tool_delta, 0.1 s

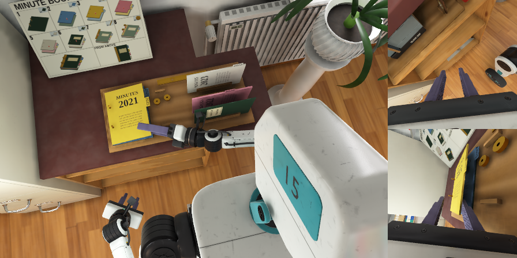R -176 1053 292, -94 24 24, 26 96 6, 48. L -245 1222 48, -1 91 41, 93 16 -33, 37. Base. Camera 1913, 0 96 26, 100 0 0

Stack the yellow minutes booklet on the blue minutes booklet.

R500500500500500500506 B500500500
